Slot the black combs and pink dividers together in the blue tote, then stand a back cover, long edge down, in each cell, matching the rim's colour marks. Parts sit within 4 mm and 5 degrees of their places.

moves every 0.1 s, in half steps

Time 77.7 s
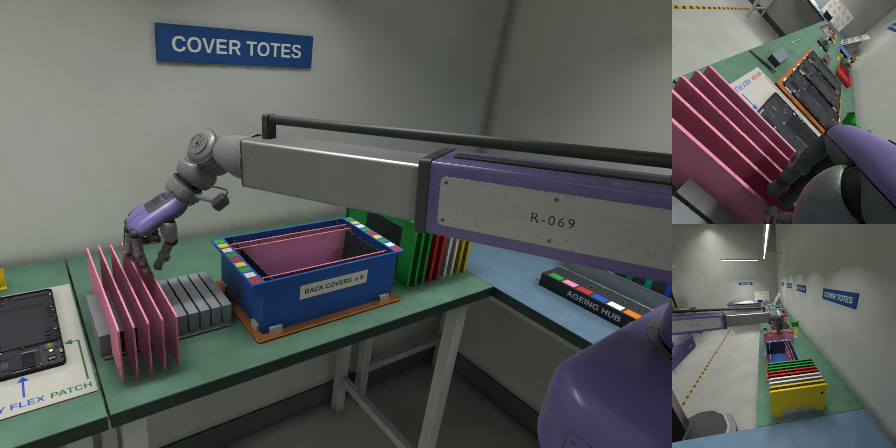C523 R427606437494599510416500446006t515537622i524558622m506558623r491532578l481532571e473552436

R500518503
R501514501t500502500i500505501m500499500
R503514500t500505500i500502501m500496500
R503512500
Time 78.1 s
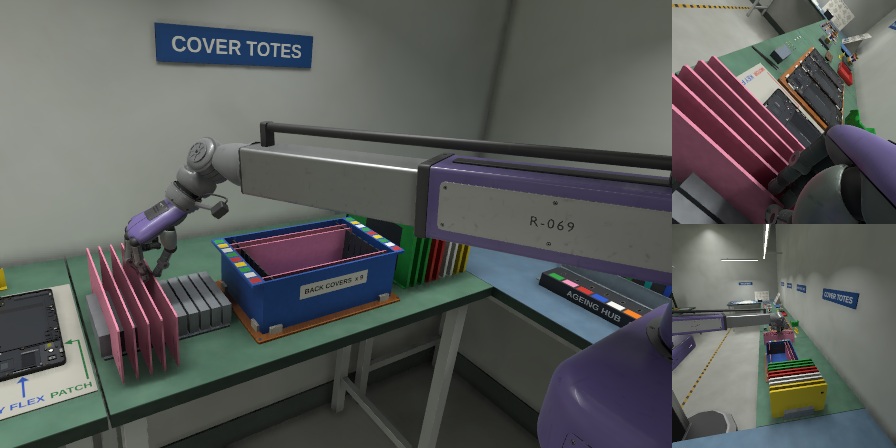C523 R427609437494599510416500446004t515540622i524561622m507556623r491532578l481532571e473556437

Rt500505500i500498500m500496500
Rt500499500i500497499m500501500
Ri500496499
Ri500498500
Ri500501500
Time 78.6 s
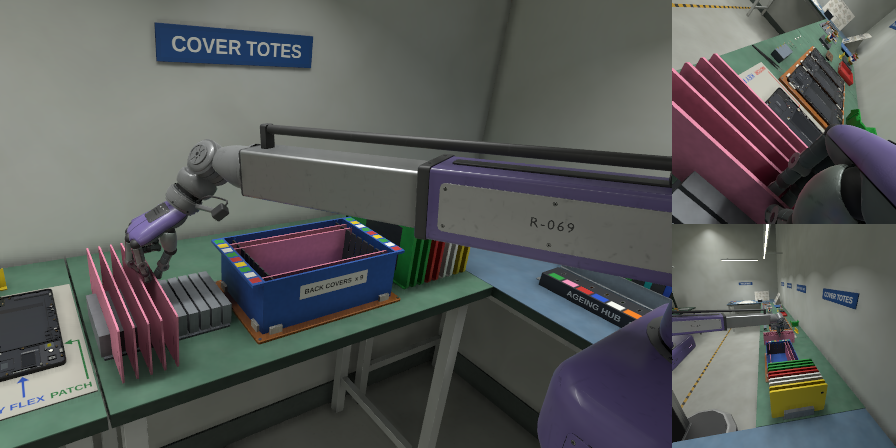C523 R427610437494599510416500446002t515539622i524557622m507556622r491532578l481532571e473557437

hold
Ri500498500
Ri500496499
Ri500495499
Rt500502499i500499500
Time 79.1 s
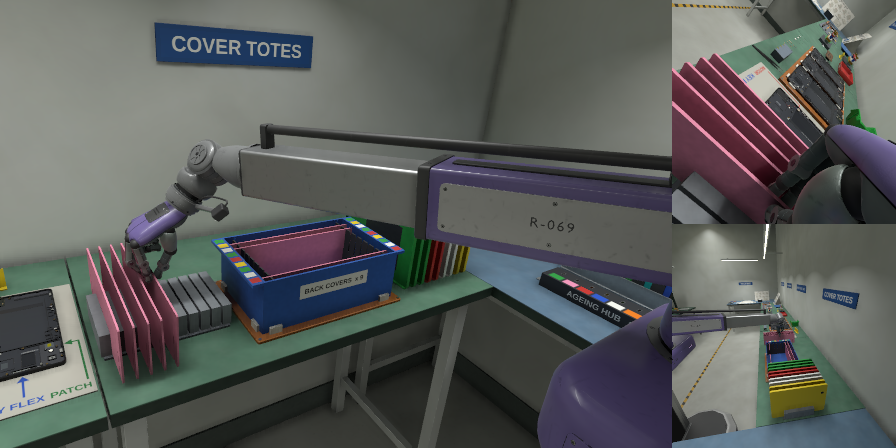C523 R427610437494599510416500446001t515539622i524555621m507556622r491532578l481532571e473557437

Rt501508497i499498499m500498499r500499498l501500499
Rt502513495i498495499m499495498r500499496l502499496
Rt502518492i498491497m499492496
Rm499492496r500499496l502499496
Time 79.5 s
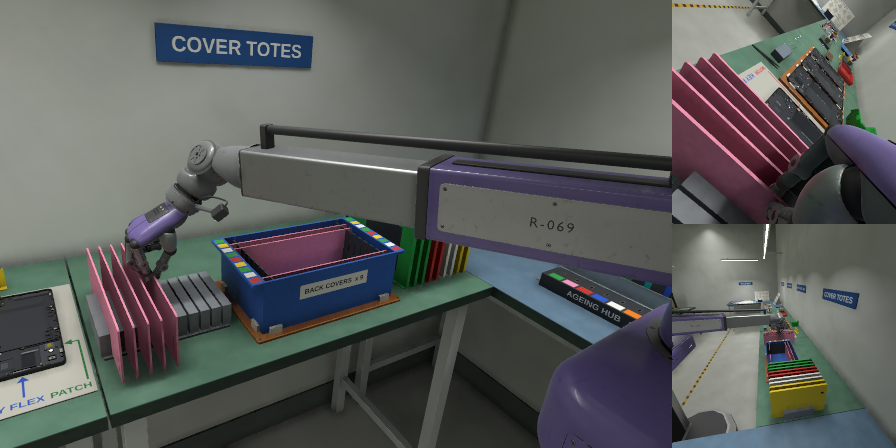C523 R427610437494599510416500446000t515541621i523555621m506555622r491531575l483531567e473557437

Rr500499496l502499496
Rm499492496r500499496l501499496
Rr500499496l501499496
Rr500499496l501500496
Rr500499496
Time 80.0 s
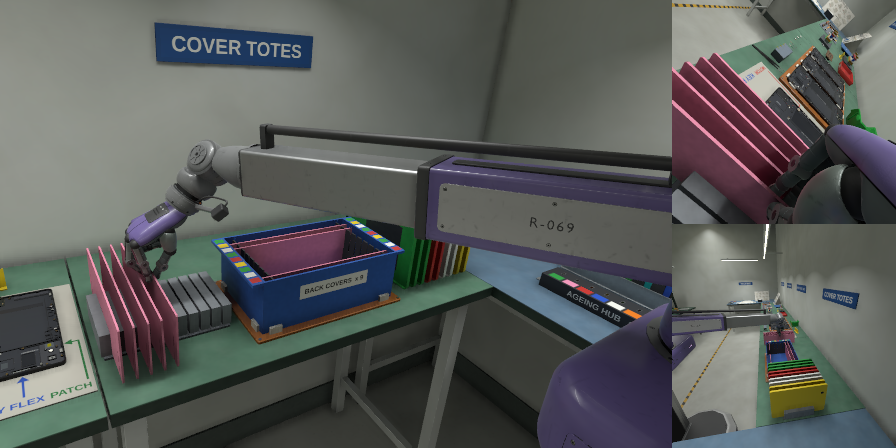C523 R427610437494599510416500446000t515541621i524554621m505555622r492529570l484530560e473557437

Rr500499496l500500498
R501482499r500499496l500500498
R501464499
R504436499r500500496l500501499
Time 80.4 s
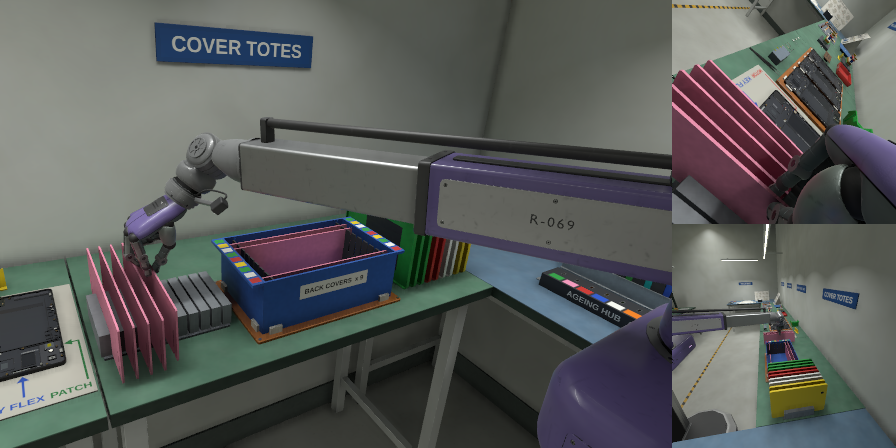C523 R427606437494599510416500446000t515541621i524554621m505555622r492528567l483530557e473554437

R504416499
R503398500
R504396501
R517400509500508500500
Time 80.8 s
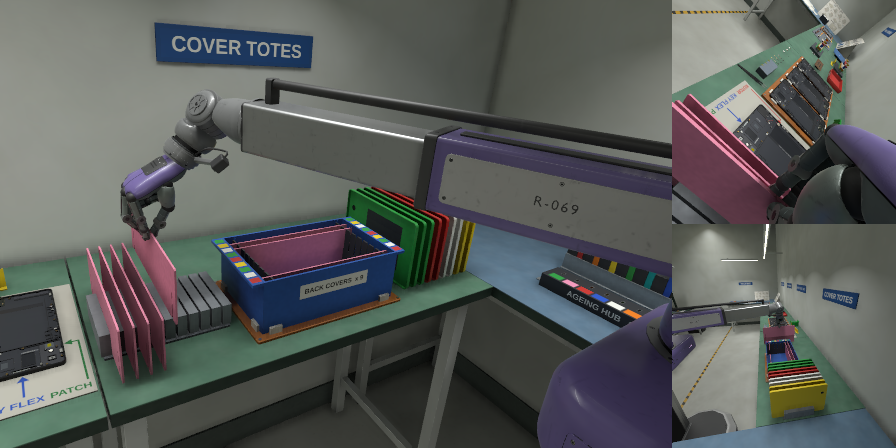C523 R427586437494599510416500446000t515541621i524554621m505555622r492528565l483531557e473538436

R531410517500520500500
R555442533500536500500
R576476549500550500500
R588498556500558500500
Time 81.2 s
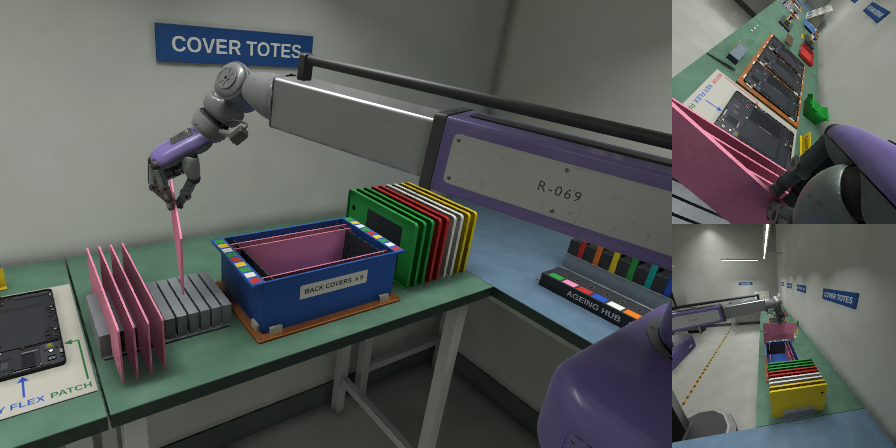C523 R439577445497599511404500471000t515541621i524554621m505555622r492528565l483531557e484528436

R588502554500560500500
R590502555500560500500t501516493i498491497r500501498
R588502556500560500500
R588502556501560499500
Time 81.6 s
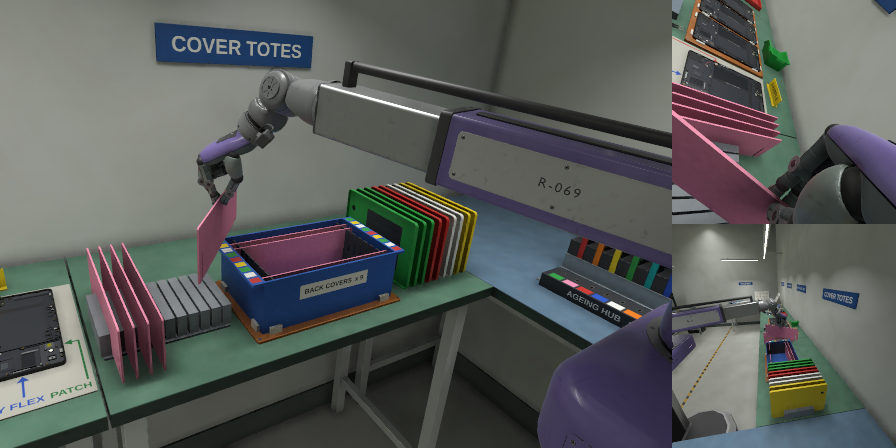C523 R456578456501599511401500512000t514541621i523553621m505555622r492529565l483531556e502529435

R588502556501560499500
R588500556503560500500
R590502558501560499500
R590502558501560499500
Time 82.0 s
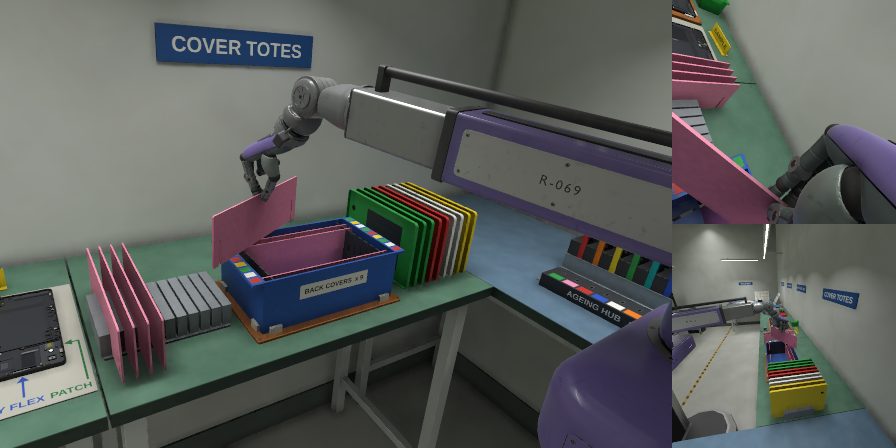C523 R474578468506599510414500551000t514541621i523553621m505555622r492529565l483531556e514529434

R590502558501560499500
R583502553501556499500
R573502546501550499500
R557502536501538499500
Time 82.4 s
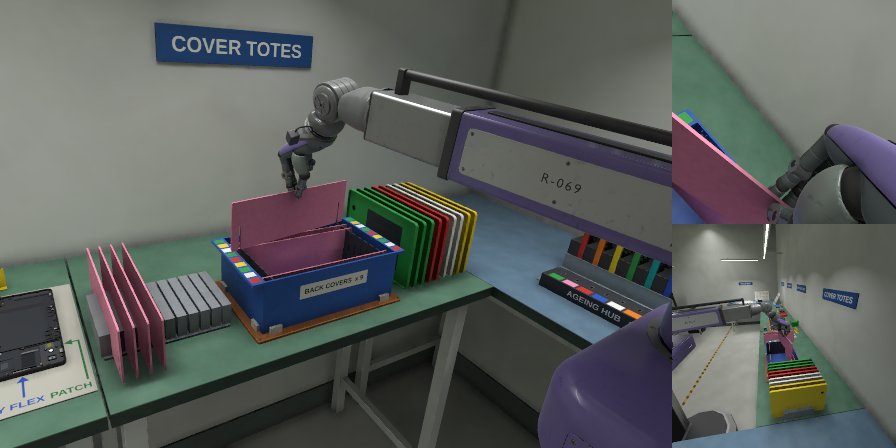C523 R489579478509599507439500579000t514541621i523553621m505555622r492529565l483531556e522530436

R541500525501526499500
R521500513501514499500
hold
hold
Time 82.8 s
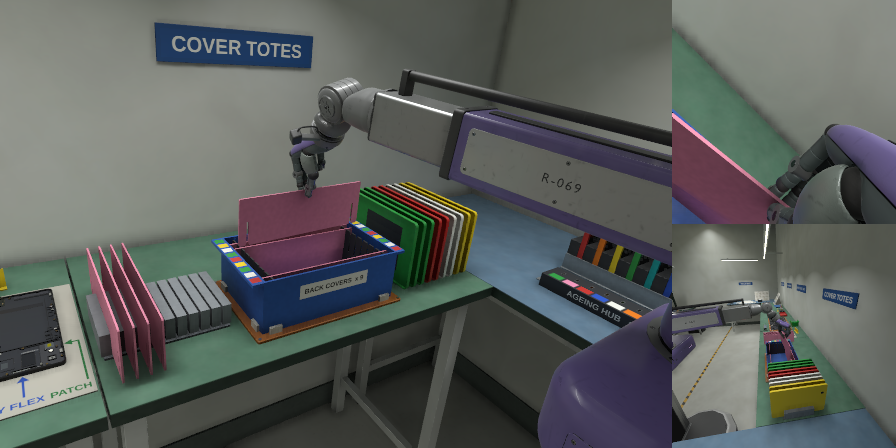C523 R493579480510599507446500584000t514541621i523553621m505555622r492529565l483531556e524530437

hold
hold
R503506500499506499500
R503514503496514499500
R501522501
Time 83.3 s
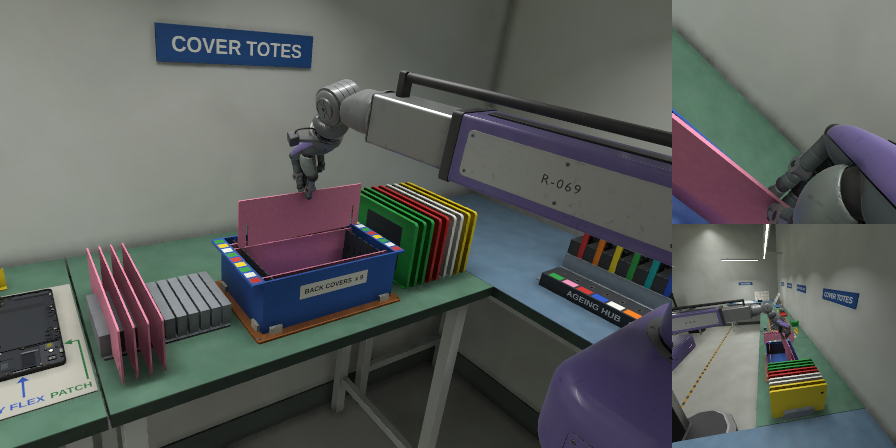C523 R493580480511599505450501586000t514541622i523553621m505555622r492529565l483531556e523531438

R503524500
R501528499
R503530500
R503532500
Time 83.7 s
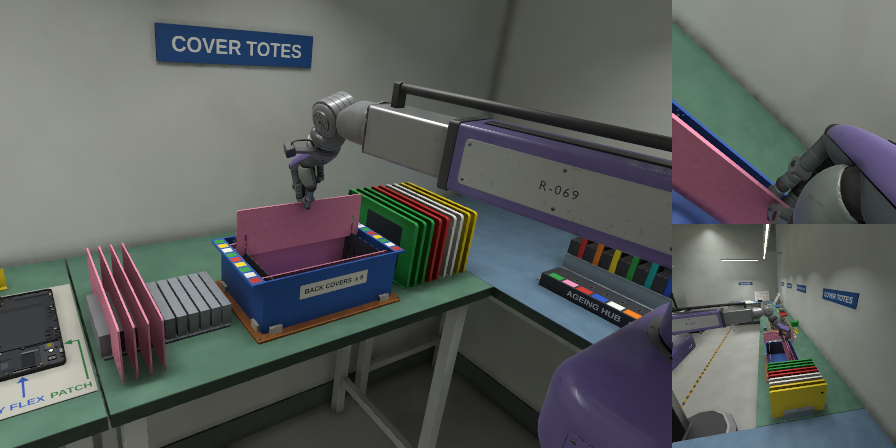C523 R493587480511599504451502587000t514541621i523553621m505555622r492529565l483531556e522536438

R503528500
R501520499
hold
hold
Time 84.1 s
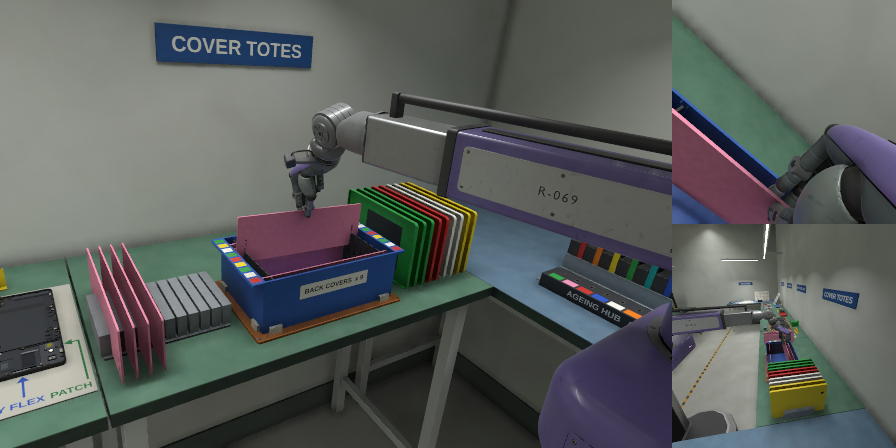C523 R493590481511599504451502587000t513541621i523553621m505555622r492529565l483531556e522539438

hold
R501508499
R501516499
R501524499
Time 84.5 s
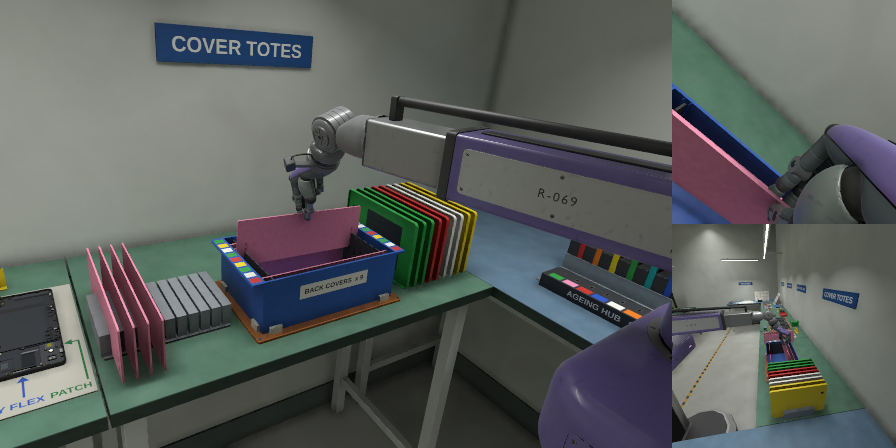C523 R493592480511599504451502587000t513541621i523553621m505555622r492529565l483531556e522541438

R501526499
R501528499
R501530499501500501500
R501536499506500503500
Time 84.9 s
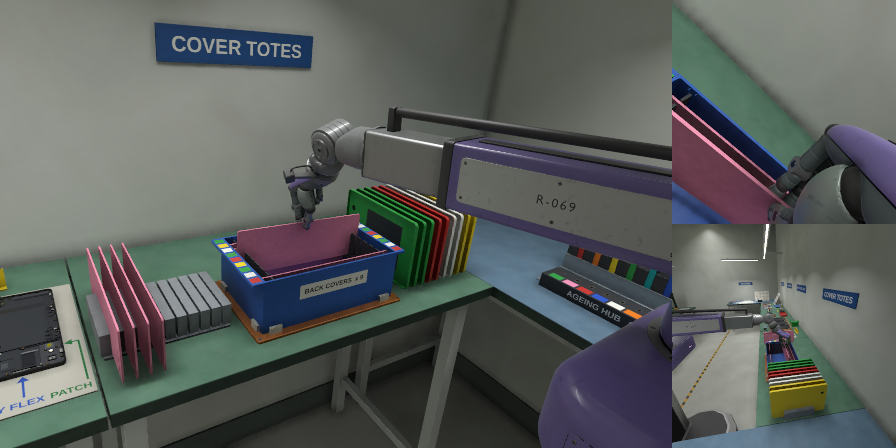C523 R493598480511599505451501587000t513541621i523553621m505555622r492529565l483531556e522545438

R501542496510500507500
R501546496514500509500
R503544497514500509500
R503538497508500506500
